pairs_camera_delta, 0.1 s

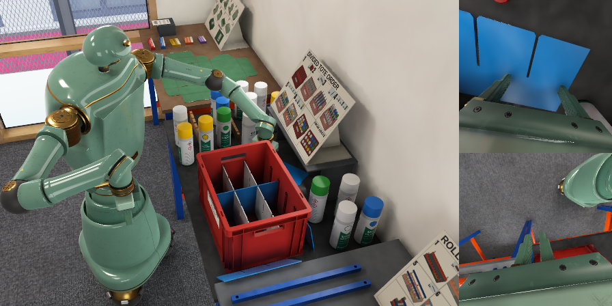R -302 195 1269, -1 77 64, -30 -61 73, 16. L 157 37 1906, 3 74 67, -81 -38 45, 96. Base. Camera 1264, 1 -77 -64

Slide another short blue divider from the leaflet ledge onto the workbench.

R: position x=+1 y=+1 z=+0 | L: position x=-2 y=+7 z=-4 rotation rx=-4.8 ry=-5.7 rz=-1.8
